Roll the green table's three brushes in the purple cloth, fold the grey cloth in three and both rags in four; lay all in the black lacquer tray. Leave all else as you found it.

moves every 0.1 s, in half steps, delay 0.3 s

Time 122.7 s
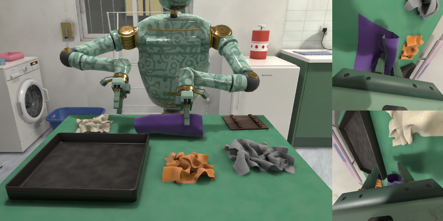C521 R445594501498574433502567574055e378547563 L518603483498579439497439421015e589569527

L502472522532500498500
L501470526533500500500
L501468530533500500500
L502466536532500498500
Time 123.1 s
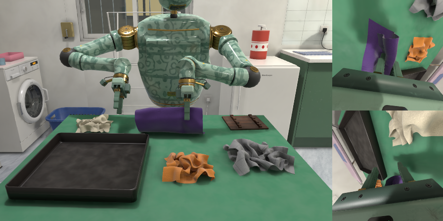C521 R445594501498574433502567574055e378547563 L518598487498592460496460408015e588562523

L503464540534500498500
L503466542534498498500
L504470544530498499500
L504472546526500499500
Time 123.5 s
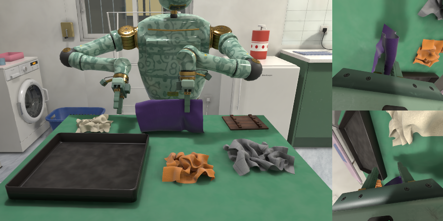C521 R445594501498574433502567574055e378547563 L518591493499599484496484401015e587553518

L504480546522500498500
L502488546518500499500e504490499
L503494552512500500500e509498503
L504498558508500499500e511498502
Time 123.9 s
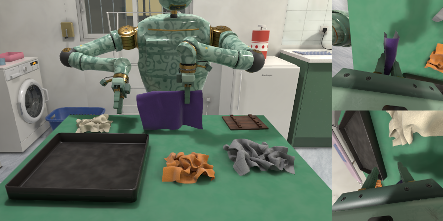C521 R445594501498574433502567574055e378547563 L519584503500600506496506400015e587544516

L505498564506500499500
L504498566
L503498562504498501500
L504500558506498501500
